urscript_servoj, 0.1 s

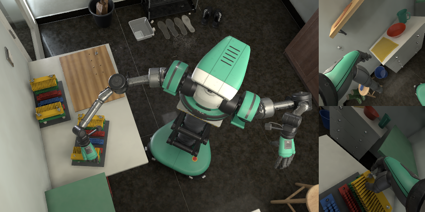R joints 73 63 -81 57 123 -63 -72, 537 -444 143, -1 0 -100, 60 80 0, 27, tips 15 18 124, 15 76 125, 6 43 74, -10 40 66, -21 39 60. L joints 93 129 -34 140 109 -98 44, 199 400 482, 1 0 -100, -87 -50 -1, 96, tips 15 12 123, 21 -106 124, 4 -106 125, -13 -107 122, -28 -104 102. Torso joints 334. Base. Camera 783 -35 1766, -40 -12 -91, -43 90 7
servoj([1.2719, 1.1069, -1.4152, 0.9965, 2.1512, -1.0956, -1.2629]) # right
rq_move(184) # right
set_thumb([0.015, 0.018, 0.124]) # right
set_index([0.015, 0.076, 0.125]) # right
set_middle([0.006, 0.043, 0.074]) # right
set_ring([-0.010, 0.040, 0.066]) # right
set_little([-0.021, 0.039, 0.060]) # right
servoj([1.6203, 2.2574, -0.5973, 2.4372, 1.8945, -1.7026, 0.7729]) # left
rq_move(0) # left
set_thumb([0.015, 0.012, 0.123]) # left
set_index([0.021, -0.106, 0.124]) # left
set_middle([0.004, -0.106, 0.125]) # left
set_ring([-0.013, -0.107, 0.122]) # left
set_little([-0.028, -0.104, 0.102]) # left
set_torso([0.334])
set_base([0.000, 0.000, 0.0000])

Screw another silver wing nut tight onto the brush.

servoj([1.2708, 1.1058, -1.4154, 0.9955, 2.1516, -1.0937, -1.2630]) # right
rq_move(186) # right
set_thumb([0.015, 0.019, 0.124]) # right
set_index([0.015, 0.075, 0.125]) # right
servoj([1.6181, 2.2557, -0.5971, 2.4369, 1.8932, -1.7022, 0.7745]) # left
